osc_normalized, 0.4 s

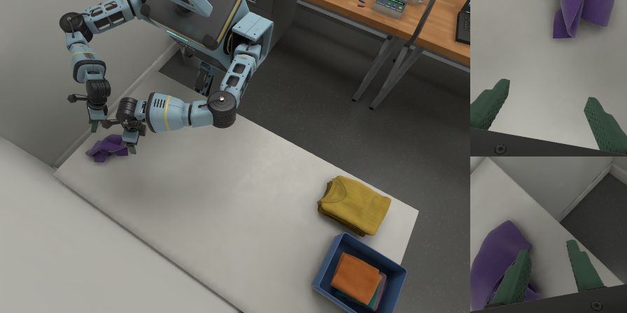R 625 -194 883, 49 -21 -85, -53 -84 -10, 42. L 591 52 944, 12 -16 -98, -87 -49 -3, 89. Base. Camera 800 650 1898, -35 -22 -91, -54 84 1

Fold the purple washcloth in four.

[0.053, 0.005, 0.019, 0.196, 0.117, -0.379, 0.23, 0.000, 0.000, 0.000, 0.000, 0.000, 0.000, -0.61, 0.000, 0.000, 0.000]
